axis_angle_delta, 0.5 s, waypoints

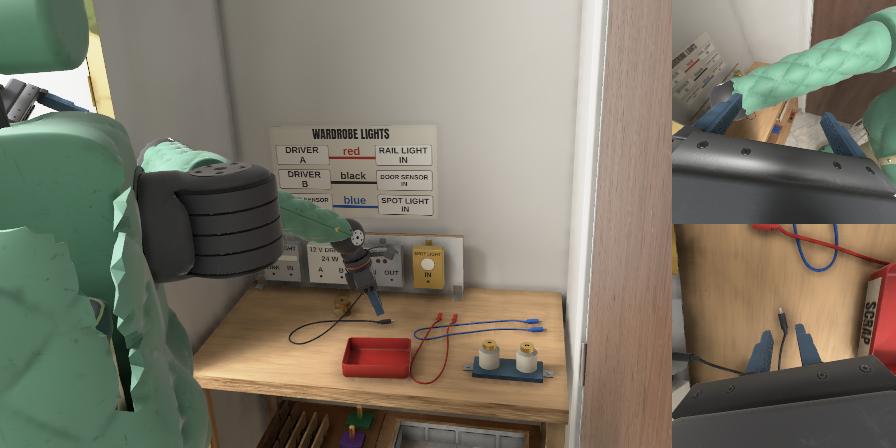R 797 -545 52, -3 -31 -95, -100 8 1, 32. L 445 15 645, 4 -87 -50, -94 13 -32, 110. Base. Camera -747 -283 893, 93 -10 -36, -14 -99 -7

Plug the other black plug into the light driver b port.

right position: 0.0 -1.0 -3.7; rotation: 0.84 -0.55 -0.01 0.4
left rotation: 0.76 0.65 0.00 0.1
base: 0.0 0.0 0.0
